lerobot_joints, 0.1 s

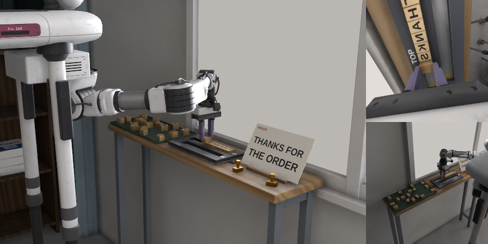R joints 63 96 -88 106 97 -90 133, 720 -85 52, 0 0 -100, -100 0 0, 31. Torso joints 680. Base. Camera -407 -1441 564, 58 77 -25, 80 -60 0
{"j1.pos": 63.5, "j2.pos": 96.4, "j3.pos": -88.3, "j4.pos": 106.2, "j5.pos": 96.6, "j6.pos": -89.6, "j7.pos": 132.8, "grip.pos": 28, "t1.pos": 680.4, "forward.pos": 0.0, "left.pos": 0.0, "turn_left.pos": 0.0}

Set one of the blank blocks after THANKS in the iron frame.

{"j1.pos": 63.5, "j2.pos": 95.7, "j3.pos": -89.1, "j4.pos": 106.2, "j5.pos": 95.6, "j6.pos": -89.1, "j7.pos": 132.7, "grip.pos": 19, "t1.pos": 680.4, "forward.pos": 0.0, "left.pos": 0.0, "turn_left.pos": 0.0}
